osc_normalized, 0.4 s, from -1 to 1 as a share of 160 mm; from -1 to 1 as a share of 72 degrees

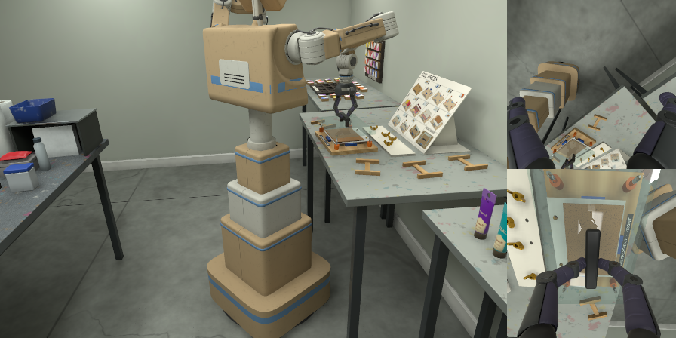R 338 -188 950, 0 0 -100, -82 57 0, 12, tips 0 -14 145, 0 15 146. L 391 429 1130, 0 0 -100, 98 18 0, 126, tips 0 101 127, 0 -103 129. Base. Camera -983 -1182 1412, 57 72 -40, 77 -64 -6

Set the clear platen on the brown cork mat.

[0.003, -0.008, -0.038, 0.006, 0.008, 0.000, 1.00, 0.000, 0.000, 0.000, 0.000, 0.000, 0.000, 0.000, 0.000, 0.000, 0.000, 0.000, 0.000, -1.00, 0.000, 0.000, 0.000, 0.000, 0.000, 0.000, 0.000, 0.000, 0.000]
